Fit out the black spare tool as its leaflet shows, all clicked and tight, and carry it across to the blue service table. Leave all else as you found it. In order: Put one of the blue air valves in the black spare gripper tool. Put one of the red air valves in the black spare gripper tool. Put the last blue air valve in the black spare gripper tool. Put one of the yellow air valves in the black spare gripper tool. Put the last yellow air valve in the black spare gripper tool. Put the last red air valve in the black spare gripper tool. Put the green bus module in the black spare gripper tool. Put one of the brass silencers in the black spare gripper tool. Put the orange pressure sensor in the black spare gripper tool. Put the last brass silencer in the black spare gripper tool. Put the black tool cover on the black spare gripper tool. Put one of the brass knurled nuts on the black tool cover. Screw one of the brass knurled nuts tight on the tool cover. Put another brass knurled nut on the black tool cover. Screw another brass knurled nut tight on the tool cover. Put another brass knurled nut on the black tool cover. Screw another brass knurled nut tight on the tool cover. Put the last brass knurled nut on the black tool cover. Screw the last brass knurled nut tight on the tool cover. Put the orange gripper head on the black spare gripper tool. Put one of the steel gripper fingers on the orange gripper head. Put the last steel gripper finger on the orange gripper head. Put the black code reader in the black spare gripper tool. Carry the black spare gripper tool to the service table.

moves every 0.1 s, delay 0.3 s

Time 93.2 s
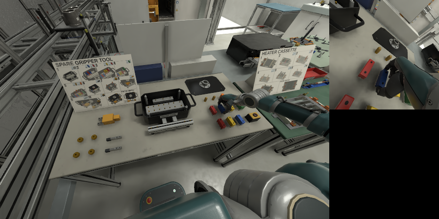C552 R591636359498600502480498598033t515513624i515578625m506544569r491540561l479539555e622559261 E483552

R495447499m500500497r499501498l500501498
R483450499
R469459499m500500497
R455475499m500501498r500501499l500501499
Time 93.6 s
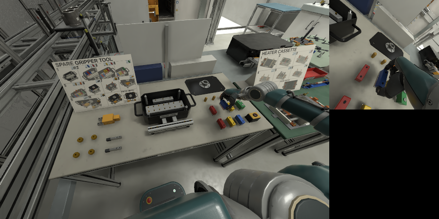C552 R591622359498600502480498598033t515513624i515578626m506544566r491539558l479540553e622559258 E483552

R448489499
R444498498
R443499498r500502499
R443500497
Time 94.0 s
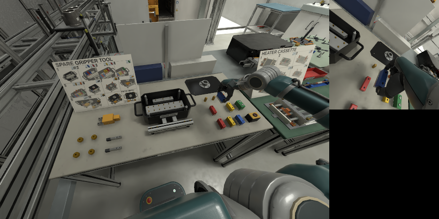C552 R578608359498600502480498598034t515513624i515578625m506545563r490541557l478541552e622558259 E483552

R443499497
R444499497
R444499498
R444499498e475485542
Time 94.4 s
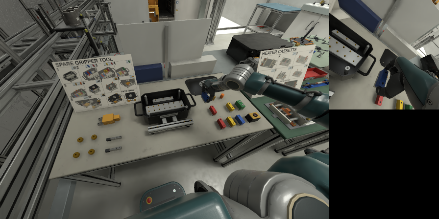C552 R555608358498600502480498598034t515513624i515578625m506545563r490542556l478541551e619555272 E483552

R444500497
R444498497
R443500496
R443499498
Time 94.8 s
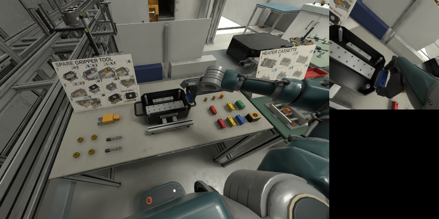C552 R532608358498600501480498598034t515513624i515578625m506545563r490543556l478541551e611550288 E483552

R444500498e456492538
R444499498e452491535
R444500497e452493531
R444502497e449498528
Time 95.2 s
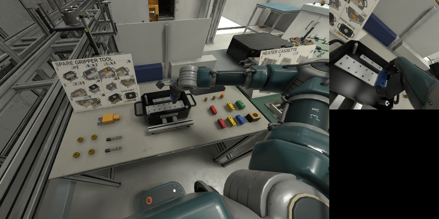C552 R510608357498600501480498598034t515513624i515578625m506545563r490543556l478541551e596546306 E483552

R447506497e449502524
R456518498
R468530498
R484532498
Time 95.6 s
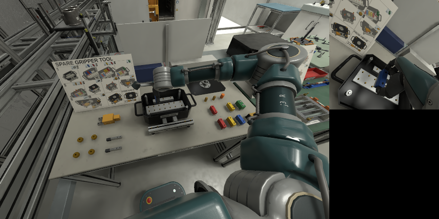C552 R487609356498600501480499598034t515513624i515578625m506545563r490543556l478541551e576543319 E483552

R494526498501500500500
R500515498
R500507498
hold
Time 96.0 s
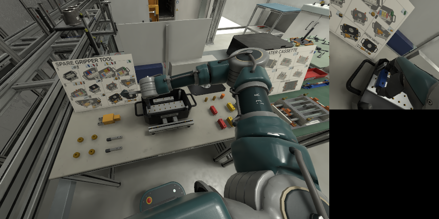C552 R476620356498600501480499598034t515513624i515578625m506545563r490543556l478541551e563548325 E483552

R499501499
hold
hold
hold
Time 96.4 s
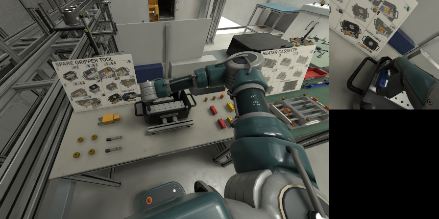C552 R476623356498600502480498598034t515513624i515578625m506545563r490543556l478541551e562551326 E483552

R500500496500501500500
R500501494499502501500
R500503494e499501500
R500505496e500501500
R499506498e499503501
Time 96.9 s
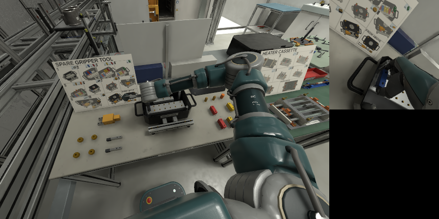C552 R476624355498600501481498598034t515513624i515578625m506545563r490543556l478541551e562551326 E483552

R499506499e499504501
Re498501499
hold
R500501498
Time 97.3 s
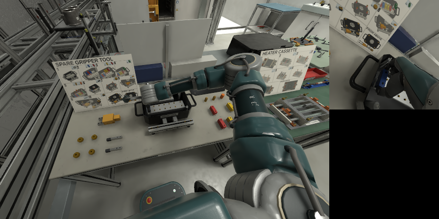C552 R476627354498600501482499598034t515513624i515578625m506545563r490543556l478541551e561553326 E483552

Rt502520497
Rt503524496i502477495
R500504498t503533492i503469491
R500506498t503534492i503468491
R500509499t503535491i504467490
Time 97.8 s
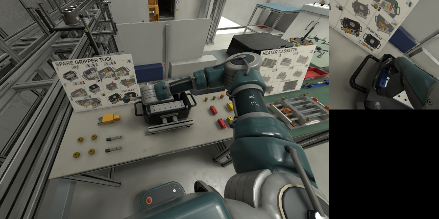C552 R476626355497600501482499598034t515512624i516578625m506545563r490543556l478541551e561552326 E483552

R500513499
R500515498
R500517498
hold
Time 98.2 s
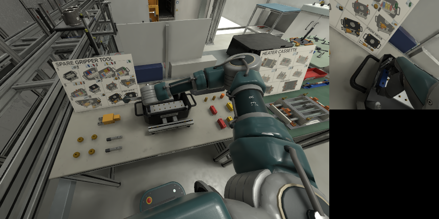C552 R476626355497600501482498598033t515513624i514577625m506545563r490543556l478541551e561552326 E483552

R501515498
R501511498
R501507498
R501506498
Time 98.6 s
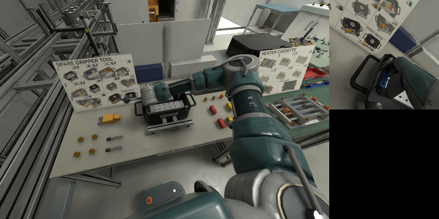C552 R475627356497600501482498598033t515512624i514576625m506545563r490543556l478541551e560553327 E483552

hold
hold
R500505498t501519498i502483497
R500503498t499500500i500499500
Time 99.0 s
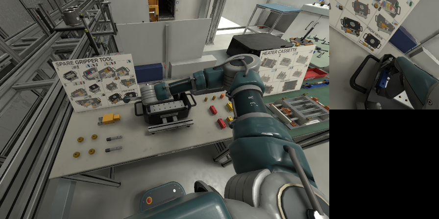C552 R476627355497600501482499598034t515512624i514576625m506545563r490543556l478541551e561553326 E483552

R500502498t500499500i500501500
R501500498t500499500i500501500
R501498498t500499500i500501500
R500496498t500498500i500502500
R499494498t500494500i500509500m500499504r500500503l500500502
R499491498t500496500i501510500m500498507r500499504l500499503
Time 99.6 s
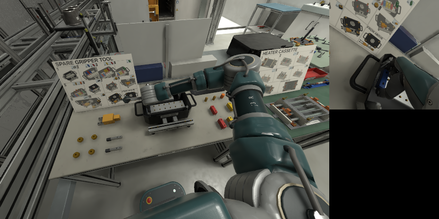C552 R476627355498600500482499598037t515509624i514579625m506545563r490543556l478541551e561553326 E483552

R499482499t500498500i501506500m500498507r500498507l501498506e503489499
R501473499m500500506e504483498
R511464500t500499500i500501500m500500505r500500503l500500503e515480494
R524461500r500500502l500500502e530480488
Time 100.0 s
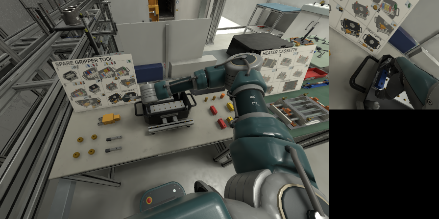C552 R476624354497600500482499598046t515505624i514588625m506543568r490542559l478541554e562552326 E483552

R539470499m500500502r500500502l500500502e543485482
R549484499
R554494499r500500502
R554498499500499499500
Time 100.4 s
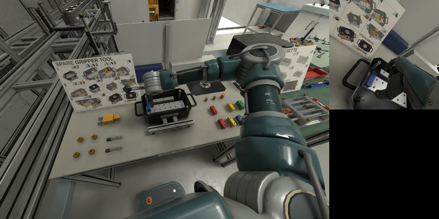C552 R483610355497600501482499598047t515504624i514589625m506543574r490541564l479539558e568544323 E483552

R554499499e549505465
R554500499e546507462
R555500499500500500500e544509458
R555500499e541511455
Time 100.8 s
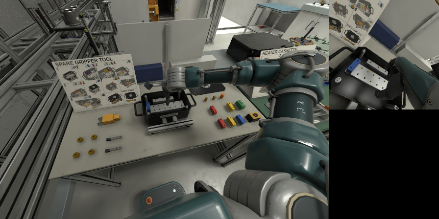C552 R505608355498600501481499598047t515504624i514589625m506543574r490541566l479539559e588544312 E483552

R555500499e535511454
R555500499
R555499500
R555499500500499499500
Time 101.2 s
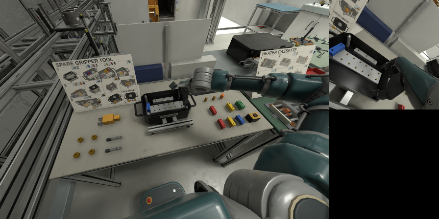C552 R527608355498600501481498598047t515504624i514589625m506543574r490541566l479539559e606548296 E483552

R554499500
R554500500
R554505499500500500500
R551512499
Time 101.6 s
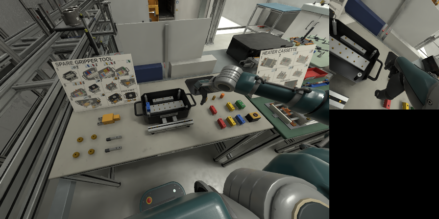C552 R550608355498600501480498598047t515504624i514589625m506543574r490541566l479539559e617553277 E483552

R540524499
R527535499
R513535498
R504527498
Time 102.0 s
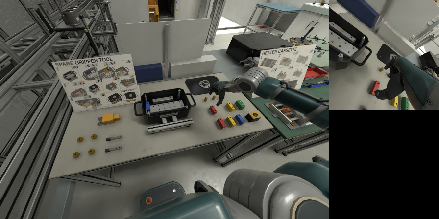C552 R572611356498600501480498598047t515504624i514589625m506543574r490541566l479539559e621557263 E483552

R499515499
R498507499
hold
R499500498
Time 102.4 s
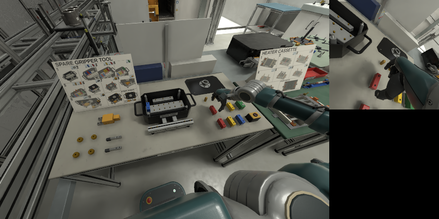C552 R577624356498600501480499598047t515504624i514589625m506543574r490541566l479539559e622557260 E483552

hold
hold
hold
R499511499500499500500
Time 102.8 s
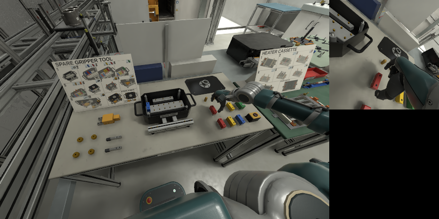C552 R577625356498600501480498598047t515504624i514589625m506543574r490541566l479539559e622557261 E483552

R500521498t500504500i500495500
R500525498t500506500i500493500
R500519498t500506500i500493500
R499512498t500505500i500494500
R499505498t500505500i500494500
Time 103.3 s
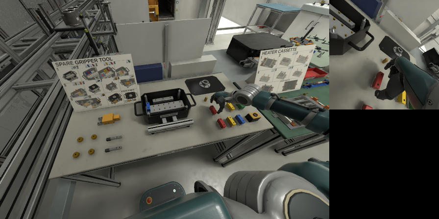C552 R577629356498600501479499598046t515505624i514588625m506543574r490541566l479539559e622557262 E483552

R499502499i500495500
Rt501500500i501499500
Rt501507500i502492500m500500499r500500499l500500499
Rt501515499i502485499m500500497r500500497l500500497
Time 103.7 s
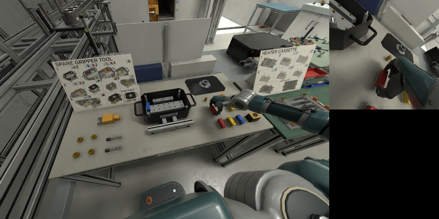C552 R577635356498600501479499598035t515511624i514580625m506543574r490541566l479539559e621557264 E483552

Rt501519498i502481497l501500497
Rm500500497r500500497
Rt501520497i502480496m500500497r500500497l501501498
Rm500500497l500500498
R499498498m500500497r500500497l500500498
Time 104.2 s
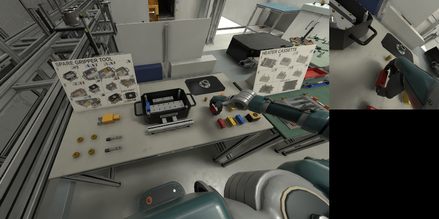C552 R577635356498600501479498598033t515513624i515578625m506543572r490541564l479539557e621557264 E483552

R499485498m500500497r500500497l500500498
R499469499e502505486
R498454500m500500497r500501497l500501498
R494447500
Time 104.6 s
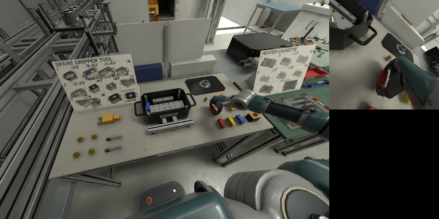C552 R577635356498600501479499598033t515513624i515578625m506543568r490541561l479540555e621557264 E483552

R482451500
R469459500t502520497i502481497m500501498r499501499l500501499
R455475500500500500500
R447489500
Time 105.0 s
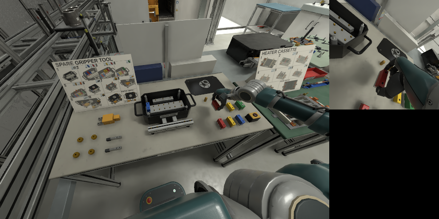C552 R576619356498600501479498598033t515513624i515578625m506543565r491541557l479541552e622559259 E483552

R443497500
R443499500
R443499499
R444499498e477486543
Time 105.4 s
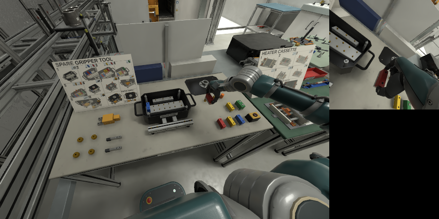C552 R560608356498600501479498598033t515513624i515578625m506544563r490542556l478542551e620556268 E483552

R444499499e474485544
R444499499e468486545
R443500499e465489544
R443499499e461490542
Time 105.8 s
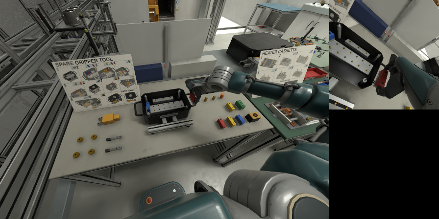C552 R538608356498600501479499598033t515513624i515578625m506544563r490542556l478542551e613551285 E483552

R444499499e458491539
R444499499e456493536
R444501499e454495533
R446505499e453498529
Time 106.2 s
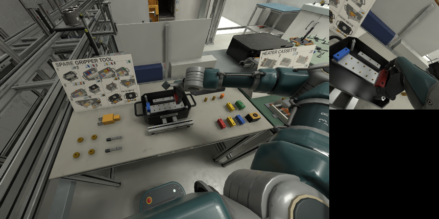C552 R515608356498600501479499598033t515513624i515578625m506544563r490542556l478542551e598546304 E483552

R455519499e457507524
R467530499e468514517
R483533498
R495526498501500501500
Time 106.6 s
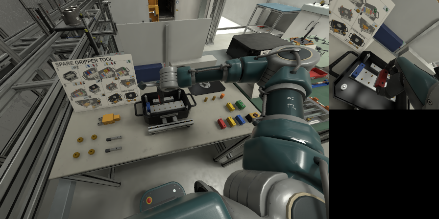C552 R493609356498600501479499598033t515513624i515578625m506544563r490542556l478542551e579543318 E483552

R500514498
R500507499
R499502499
hold
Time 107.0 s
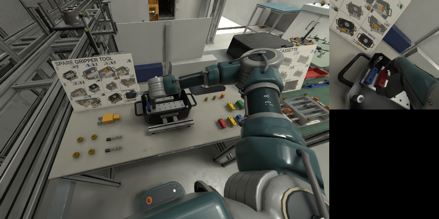C552 R484620356498600501479499598033t516513624i515578625m506544563r490542556l478542551e570548323 E483552

hold
hold
R500502499499500500500
R500505499
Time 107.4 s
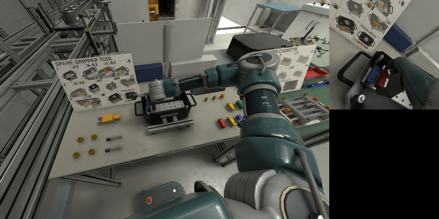C552 R484622356497600501479498598033t516513624i515578625m506544563r490542556l478542551e570550323 E483552

R500506499
R500505499
R500506499
R499506498
R499504498
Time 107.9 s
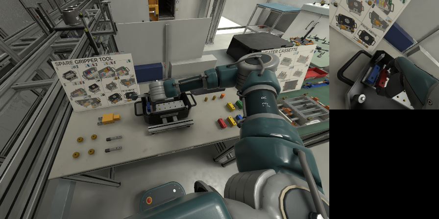C552 R484624356497600500479499598033t516513624i515578625m506544563r490542556l478542551e570550323 E483552

hold
hold
R499504498t503529494i503472493r500501500
R499507498t504533492i504467491m500501500
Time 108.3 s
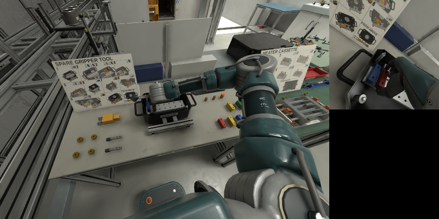C552 R484626356497600501479499598033t515513624i515578625m506544563r490542556l478542551e569552323 E483552

R500510498t504535492i504466491r500501499
R500512498
R500514498t503534491i504466490
R500516498e498504501
hold
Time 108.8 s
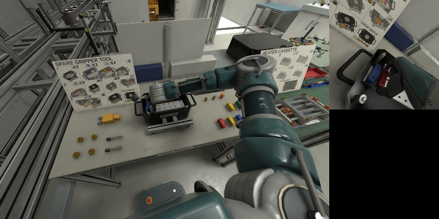C552 R484626357497600501479498598033t515514624i515578625m506545563r490543556l478542551e569552324 E483552

hold
R500510497
R500506497
R499506498
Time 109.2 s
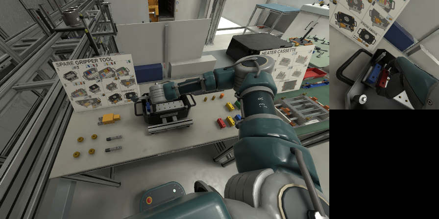C552 R484627358497600501480498598033t515513624i516577625m506545563r490543556l478542551e568552325 E483552

R499506497
hold
R499506497
Rt502527495i502475494
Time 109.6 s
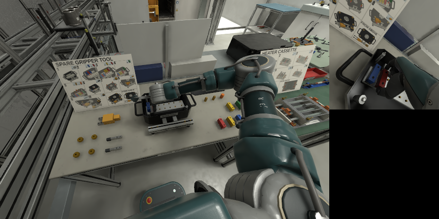C552 R484627357497600501480499598033t515513624i516577625m506545563r490543556l478542551e569552324 E483552

R499504497t500509499i500491499
R499503497t500499500i500501500
R499501498i501501500
R500499498t501498500i501501500
R500497498t501498500i501501500
R500495498t500495500i500505500m500499502r500499501l500499501
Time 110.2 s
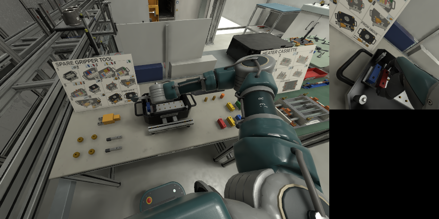C552 R484627357497600500480499598036t514511624i515579625m506545563r490543556l478542551e569552323 E483552

R499494498t500494500i500509500m500499505r500499502l500500503
R499491499t500497500i499507500m500500506r500498506l500499503
R500482499i499503500m500500506r500499504l501498506
R502472499t500499500i499501500m500500506
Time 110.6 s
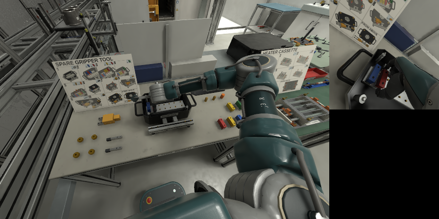C552 R484626356497600500479499598041t515507624i516583625m506545564r490542557l478541552e569552323 E483552

R513463497t500498501i500502501m500499505r500498503l500500503e517480491
R527462495t500499501r500498503l500500502e529479484
R542472493i500501500r500499503
R551486491
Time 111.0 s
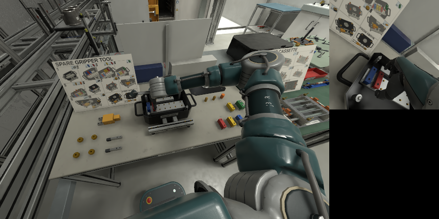C552 R485618356497600500479499598047t515505624i515589625m506544572r490541561l479539557e571549322 E483552

R555496490r500501501
R556499490r500501501
R555500490r500501501
R556499490
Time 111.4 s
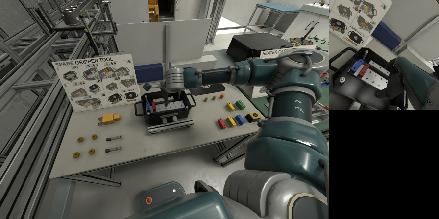C552 R503608353497600501479499598048t515504625i515590625m506544574r490539565l478539559e587544313 E483552

R556499490
R556499490
R555499491
R555499491
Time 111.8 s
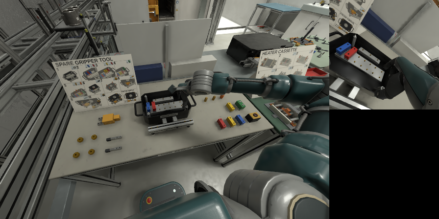C552 R526608350497600501479499598048t515504625i515590625m506544574r490540566l478539559e606548295 E483552

R556500490e518518442
R556500490500501499500e514519445
R556500491e509518449
R556500491e505515453
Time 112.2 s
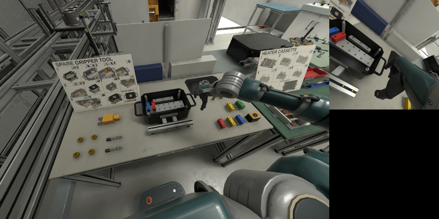C552 R549608347497600501479499598048t515504625i515590625m506544574r490540566l478539559e619554273 E483552

R556499490e502514456
R556499490e500512460
R556499491e499510465
R556500491e497510473
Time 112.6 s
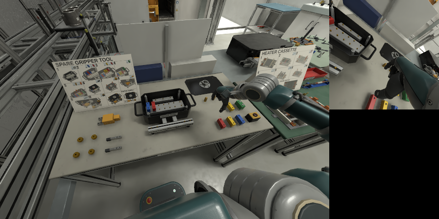C552 R572608343498600501480499598048t515504625i515590625m506544574r490540566l478539559e623561252 E483552

R555504491
R552510492
R542524493
R529535494e498507493
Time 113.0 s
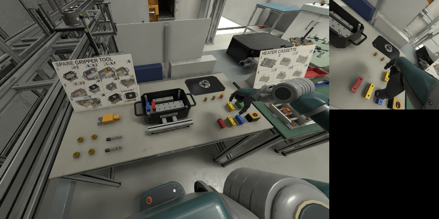C552 R595608340498600501480499598048t515504625i515590625m506544574r490540566l478539559e622566237 E483552

R514536496
R504528499
R499516500
R498508500
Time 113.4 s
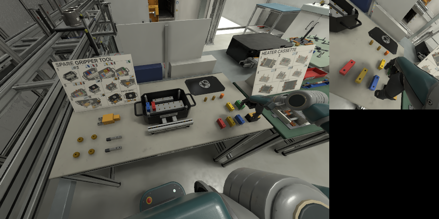C552 R611619337498600501480499598048t515504625i515590625m506544574r490540566l478539559e621568232 E483552

hold
R499500499
hold
hold
